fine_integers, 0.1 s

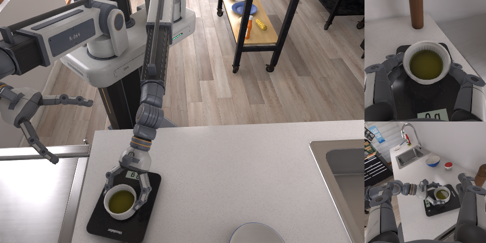R 418 -514 305, 84 39 -37, 32 -92 -24, 126, tips 0 -75 146, 12 74 147, -12 74 147. L 528 -502 67, 29 -77 -57, -94 -35 0, 80, tips 0 52 146, 12 -46 147, -12 -45 147. Camera 847 -601 764, -43 47 -77, 74 67 0
41774,-51374,30522,-23144,-2053,-14889,12610,0,-7487,14559,1152,7361,14675,-1151,7361,14675,52779,-50188,6715,19680,-13667,10298,8049,0,5211,14594,1151,-4612,14689,-1152,-4483,14691

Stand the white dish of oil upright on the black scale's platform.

41762,-51380,30524,-23146,-2066,-14900,12610,0,-7487,14560,1151,7360,14675,-1151,7360,14675,52706,-50412,6414,19577,-13743,10336,6562,0,3377,14518,1152,-3034,14571,-1152,-2938,14568
